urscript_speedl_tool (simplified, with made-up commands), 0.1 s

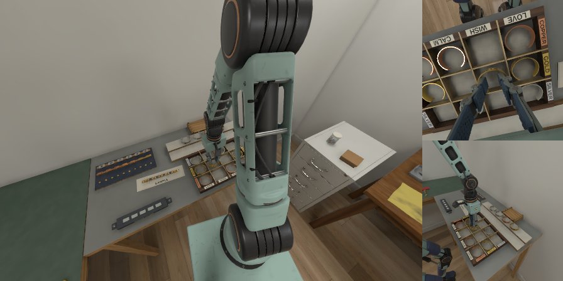R 13 625 412, 1 100 -1, -90 0 -44, 34. Camera 683, 0 75 66, 100 0 0

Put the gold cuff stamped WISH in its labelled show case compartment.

speedl(in_tool([-0.005, 0.004, 0.063, 0.00, 0.00, 0.04]), a=5)
rq_move(194)
